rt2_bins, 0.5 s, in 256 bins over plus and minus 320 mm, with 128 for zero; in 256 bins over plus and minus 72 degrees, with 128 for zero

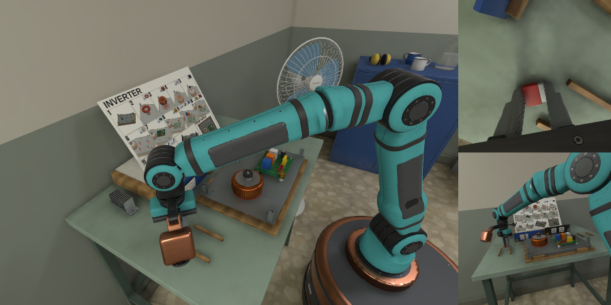R 479 665 834, 0 0 -100, -43 -90 0, 26. Base. Camera 77 818 1385, 62 -53 -58, -66 -75 -1

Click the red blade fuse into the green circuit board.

0 132 113 152 128 128 95 225 128 128 128
